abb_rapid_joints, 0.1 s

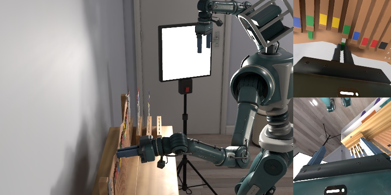R joints 145 12 -103 83 -37 97 -112, 352 -7 427, 0 0 -100, 0 100 0, 110. L joints -6 41 64 86 64 -47 -33, 361 770 212, 87 47 -16, -47 88 1, 11. Torso joints 433. Base. Camera -302 1728 849, 47 -81 -35, -87 -49 -3
T_ROB_R: MoveAbsJ [144.7,12.3,-103.2,83.4,-37.4,97.3,-111.7], vmax, fine, tool0;
T_ROB_R: g_MoveTo 110.0;
T_ROB_L: MoveAbsJ [-6.3,41.4,63.9,86.3,64.3,-46.8,-33.0], vmax, fine, tool0;
T_ROB_L: g_MoveTo 10.9;
Set_torso [432.6];
Set_base [0.0,0.0,0.0];

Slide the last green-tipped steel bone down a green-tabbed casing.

T_ROB_L: MoveAbsJ [-6.4,40.4,63.5,85.7,64.8,-46.1,-34.4], vmax, fine, tool0;
T_ROB_L: g_MoveTo 9.4;
Set_base [0.1,0.1,0.0];
